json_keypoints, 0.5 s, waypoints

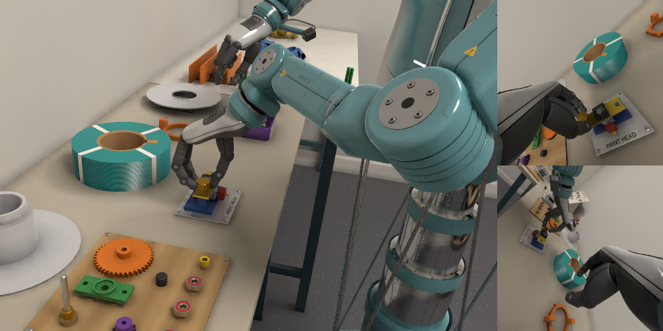R 400 -238 162, 32 0 -95, 66 71 23, 23, tips 15 20 125, 16 73 126, 6 44 74. L 439 16 66, 0 0 -100, -99 11 0, 17, tips 16 -31 124, 21 -63 125, 4 -64 125. Base. Camera 446 686 450, -10 -88 -46, -99 7 9
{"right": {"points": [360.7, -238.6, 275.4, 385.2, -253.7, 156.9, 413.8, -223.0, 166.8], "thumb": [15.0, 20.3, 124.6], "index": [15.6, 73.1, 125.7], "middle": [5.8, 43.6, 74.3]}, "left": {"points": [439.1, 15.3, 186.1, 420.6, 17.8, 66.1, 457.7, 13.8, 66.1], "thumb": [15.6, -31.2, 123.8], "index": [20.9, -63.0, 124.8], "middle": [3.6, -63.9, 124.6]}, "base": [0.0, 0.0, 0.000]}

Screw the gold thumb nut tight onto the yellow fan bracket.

{"right": {"points": [361.1, -238.9, 275.4, 385.5, -254.0, 156.9, 414.1, -223.4, 166.7], "thumb": [15.7, 20.5, 124.6], "index": [15.4, 73.1, 125.7], "middle": [5.7, 43.7, 74.5]}, "left": {"points": [436.6, 16.9, 184.9, 431.2, 26.9, 65.0, 441.8, 7.4, 64.9], "thumb": [16.6, -49.0, 117.9], "index": [20.3, -52.4, 121.0], "middle": [4.0, -58.3, 122.7]}}
